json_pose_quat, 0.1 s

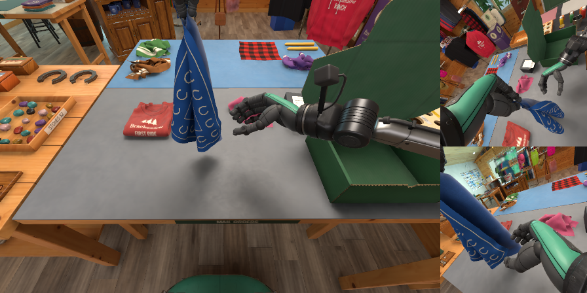R 454 -41 208, -3 87 -50, 100 4 0, 44, tips 15 18 125, 21 76 125, 4 76 125, -13 77 122, -28 79 109. L 489 50 419, 0 0 -100, -64 76 0, 0, tips 14 -36 126, 25 -47 125, 3 -50 126, -13 -47 122, -27 -49 109. Base. Head 0 43. Camera 134 0 497, 65 0 -76, 0 -100 0
{"right": {"position": [0.454, -0.041, 0.208], "rotation": [0.360, -0.601, -0.623, -0.348], "gripper": 0.044, "thumb": [0.015, 0.018, 0.125], "index": [0.021, 0.076, 0.125], "middle": [0.004, 0.076, 0.125], "ring": [-0.013, 0.077, 0.122], "little": [-0.028, 0.079, 0.109]}, "left": {"position": [0.489, 0.050, 0.419], "rotation": [0.001, -0.343, 0.939, -0.001], "gripper": 0.000, "thumb": [0.014, -0.036, 0.126], "index": [0.025, -0.047, 0.125], "middle": [0.003, -0.050, 0.126], "ring": [-0.013, -0.047, 0.122], "little": [-0.027, -0.049, 0.109]}, "base": [0.000, 0.000, 0.000], "head": [-0.001, 0.749]}

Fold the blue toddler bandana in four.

{"right": {"position": [0.459, -0.039, 0.210], "rotation": [0.375, -0.574, -0.648, -0.332], "thumb": [0.015, 0.017, 0.125], "little": [-0.028, 0.078, 0.109]}, "left": {"thumb": [0.017, -0.063, 0.115], "index": [0.019, -0.037, 0.120], "middle": [0.004, -0.042, 0.122]}}
